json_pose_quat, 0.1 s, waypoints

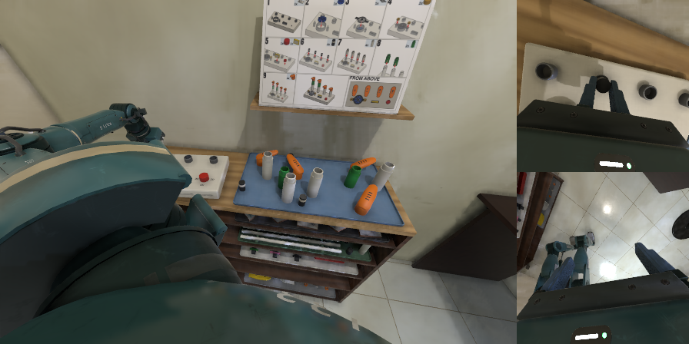R 282 -361 257, 0 0 -100, 0 -100 0, 110. L 180 805 103, 28 28 -92, 72 -69 0, 23. Base. Head 49 41. Camera 84 64 530, 49 57 -66, 76 -65 0
{"right": {"position": [0.282, -0.361, 0.257], "rotation": [0.000, -1.000, 0.000, 0.000], "gripper": 0.110}, "left": {"position": [0.180, 0.805, 0.103], "rotation": [0.078, -0.901, -0.383, -0.187], "gripper": 0.023}, "base": [0.000, 0.000, 0.000], "head": [0.862, 0.720]}

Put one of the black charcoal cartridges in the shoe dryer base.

{"right": {"position": [0.282, -0.361, 0.256]}, "left": {"position": [0.180, 0.805, 0.091], "rotation": [0.078, -0.903, -0.379, -0.184], "gripper": 0.014}, "head": [0.860, 0.720]}
